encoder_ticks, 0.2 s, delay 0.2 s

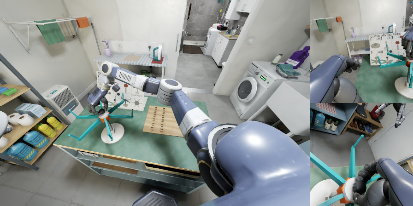R joints 7 87 -76 40 112 -81 -70, 593 22 1098, 3 2 -100, -18 98 1, 24, tips 15 28 124, 24 66 126, 7 68 126, -10 40 64, -21 39 58. L joints 5 106 108 83 -56 -112 -87, 515 352 1168, 15 -58 -80, -92 21 -32, 96, tips 15 12 123, 21 -106 124, 4 -106 125, -13 -107 122, -28 -104 102. Torso joints 665. Base. Camera 107 -39 1531, 63 -36 -69, -50 -87 0
2130,3040,1186,2507,3317,1127,1256,24,15,28,124,24,66,126,7,68,126,-10,40,64,-21,39,58,2109,3256,3276,2993,1410,771,1060,96,15,12,123,21,-106,124,4,-106,125,-13,-107,122,-28,-104,102,665,0,0,2048

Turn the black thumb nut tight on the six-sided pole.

2262,3073,1075,2826,3128,1407,1881,8,16,43,120,23,59,124,6,59,123,-10,40,59,-20,39,55,2109,3257,3276,2993,1410,770,1060,96,15,12,123,21,-106,124,4,-106,125,-13,-107,122,-28,-104,102,665,0,0,2048
